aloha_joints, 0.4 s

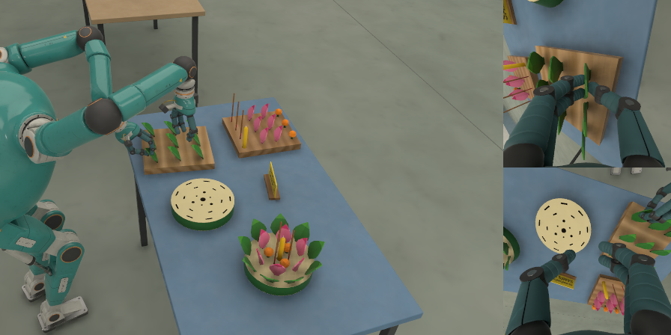R joints 15 132 21 91 129 -91 -71, 458 -401 1027, 0 -1 -100, 0 100 -1, 34, tips 0 -26 146, 12 25 147, -12 25 147. L joints 140 13 -96 103 -115 69 -74, 419 -210 837, 53 -25 -81, -73 34 -59, 0, tips 0 8 145, 12 -9 146, -12 -9 146. Torso joints 353. Base. Camera -235 -1542 2024, 50 58 -65, 79 -60 8
[2.447, 0.222, -1.675, 1.792, -2.015, 1.201, -1.299, 0.00, 0.000, 0.008, 0.145, 0.012, -0.009, 0.146, -0.012, -0.009, 0.146, 0.266, 2.306, 0.365, 1.591, 2.243, -1.589, -1.240, 0.27, 0.000, -0.026, 0.146, 0.012, 0.025, 0.147, -0.012, 0.025, 0.147, 0.353, 0.000, 0.000, 0.000]

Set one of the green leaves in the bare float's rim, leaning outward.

[2.501, 0.263, -1.617, 1.802, -1.935, 1.227, -1.351, 0.00, 0.000, -0.002, 0.141, 0.012, -0.001, 0.143, -0.012, 0.000, 0.143, 0.267, 2.306, 0.364, 1.592, 2.243, -1.590, -1.240, 0.27, 0.000, -0.026, 0.146, 0.012, 0.025, 0.147, -0.012, 0.025, 0.147, 0.353, 0.000, 0.000, 0.000]
